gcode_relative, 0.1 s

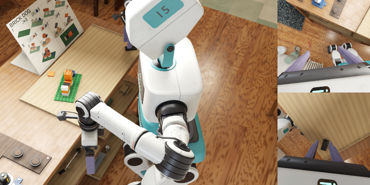R 150 -546 66, 1 1 -100, 30 -96 -1, 46. L 337 283 269, 0 0 -100, 0 -100 0, 128. Base. Camera 300 973 1338, -10 -67 -74, -99 8 7

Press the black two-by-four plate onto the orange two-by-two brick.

T1 G91 G1 X-5.1 Y-4.1 Z-1.0 A-0.1 B0.0 C-2.7 S46.3
